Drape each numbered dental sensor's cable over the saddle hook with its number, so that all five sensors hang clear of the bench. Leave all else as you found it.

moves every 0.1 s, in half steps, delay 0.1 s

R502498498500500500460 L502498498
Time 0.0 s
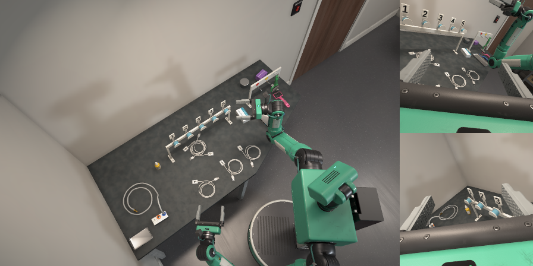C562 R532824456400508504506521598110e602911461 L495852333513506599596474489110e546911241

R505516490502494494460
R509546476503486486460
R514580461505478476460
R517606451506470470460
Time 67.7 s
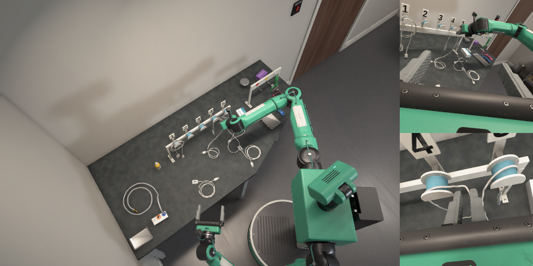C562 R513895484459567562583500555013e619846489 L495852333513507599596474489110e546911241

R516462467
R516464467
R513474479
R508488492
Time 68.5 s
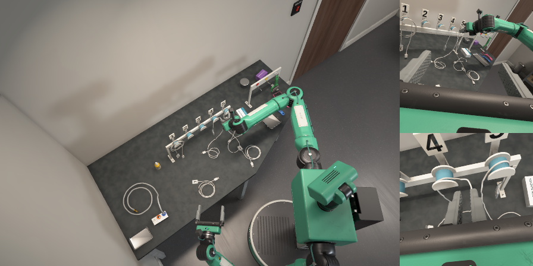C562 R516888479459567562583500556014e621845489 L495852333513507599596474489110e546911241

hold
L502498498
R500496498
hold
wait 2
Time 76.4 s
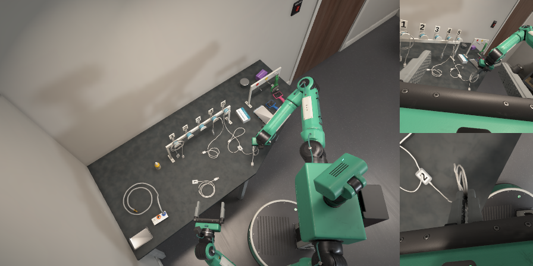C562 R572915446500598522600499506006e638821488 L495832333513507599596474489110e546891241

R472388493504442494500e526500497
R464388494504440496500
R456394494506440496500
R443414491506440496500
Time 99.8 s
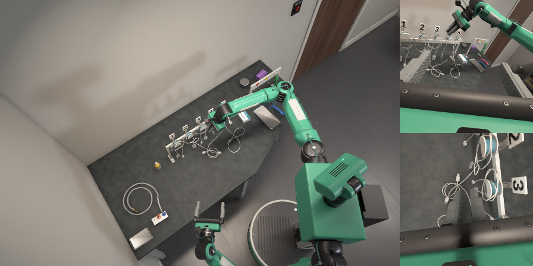C562 R495868447459591497443477579013e602828487 L495832333513507599596474489110e546891241

R547468433
R534478454
R517490477
hold
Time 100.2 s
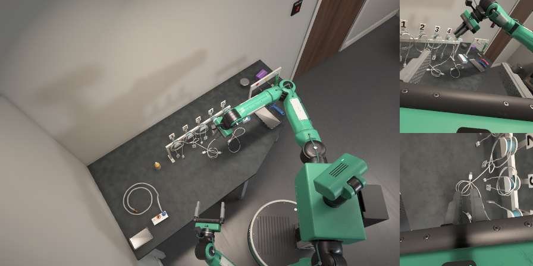C562 R503863436459591497443477579013e604826487 L495832333513507599596474489110e546891241

hold
hold
R502498498500500500540
R502496498500500500540
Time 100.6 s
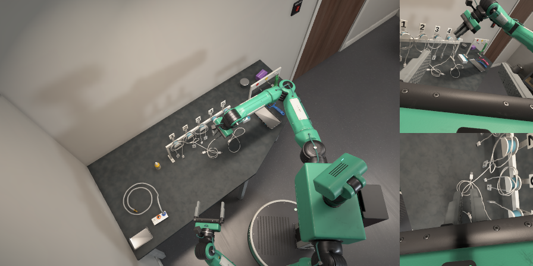C562 R503863436459591497443477579024e604826487 L495832333513507599596474489110e546891241

R502498498500500500540
R502498498500500500540
R504498498500500500540
R504496498500500500535
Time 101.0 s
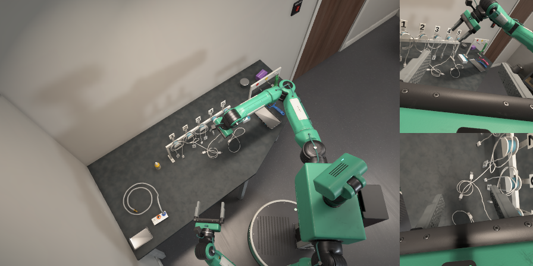C562 R503863436459591496443478579093e604826487 L495832333513507599596474489110e546891241

hold
hold
hold
hold
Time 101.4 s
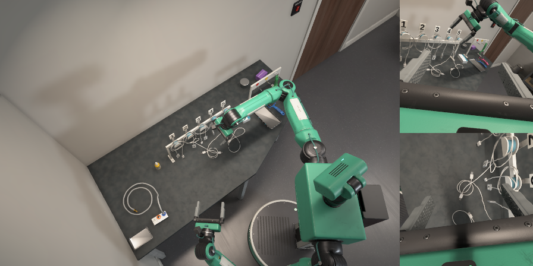C562 R503863436459591496443478579110e604826487 L495832333513507599596474489110e546891241

hold
hold
hold
hold
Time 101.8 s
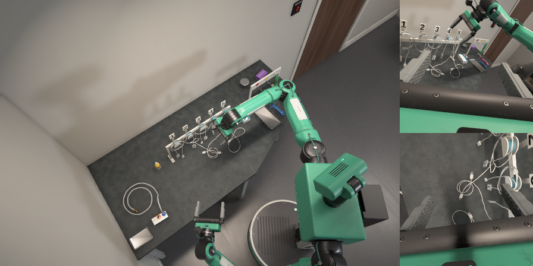C562 R503863436459591496443478579110e604826487 L495832333513507599596474489110e546891241

hold
hold
hold
hold
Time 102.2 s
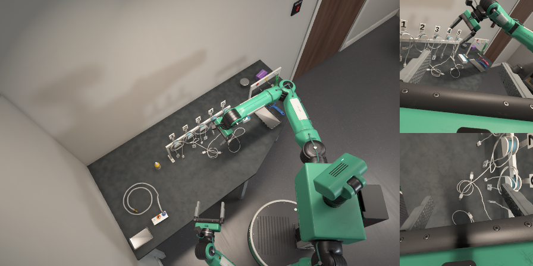C562 R503863436459591496443478579110e604826487 L495832333513507599596474489110e546891241

done
